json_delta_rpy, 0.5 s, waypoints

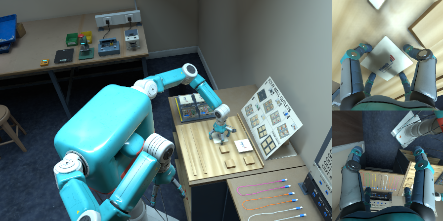R 382 -172 1314, 0 0 -100, 0 100 0, 126, tips 0 -73 123, 72 0 123, 0 72 123, -72 0 123. L 359 517 843, 0 0 -100, 59 -81 0, 89, tips 0 51 123, 51 0 123, 0 -51 123, -51 0 123. Base. Camera 682 -598 2170, -38 62 -69, 88 47 -7

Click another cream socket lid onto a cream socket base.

{"right": {"position": {"x": -0.5, "y": 0.1, "z": 0.2}, "rotation": {"roll": 0.1, "pitch": -0.1, "yaw": 0.0}}, "left": {"position": {"x": 3.9, "y": -5.1, "z": -1.6}, "rotation": {"roll": 0.0, "pitch": -0.1, "yaw": 0.1}, "grip": 0.69, "thumb": {"thumb_x": 0.0, "thumb_y": -1.4, "thumb_z": 0.0}, "index": {"index_x": -2.0, "index_y": 0.0, "index_z": 0.0}, "middle": {"middle_x": 0.0, "middle_y": 2.6, "middle_z": 0.0}, "ring": {"ring_x": 2.0, "ring_y": 0.0, "ring_z": 0.0}}, "base": {"forward": 0.9, "left": 0.2, "turn_left": 0.0}}
